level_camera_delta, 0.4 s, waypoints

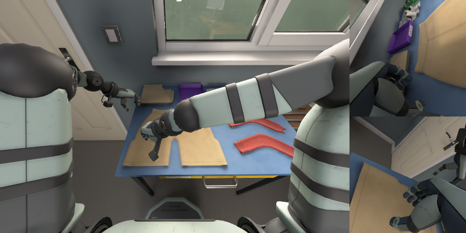R -90 413 232, 0 100 0, -82 0 58, 42, tips 13 12 105, 18 66 105, 3 67 106, -10 67 102. L -210 403 417, 0 100 0, -75 0 -66, 42, tips 13 -12 104, 18 -67 105, 3 -66 105, -10 -67 102. Base. Head 0 49. Camera 1329, 0 75 66, 100 0 0

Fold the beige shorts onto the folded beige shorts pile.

R416552464500447500499t500500500i500500500r500500500 L572556548501542500501t500500501i500500501m500500501r500500500 B500500500
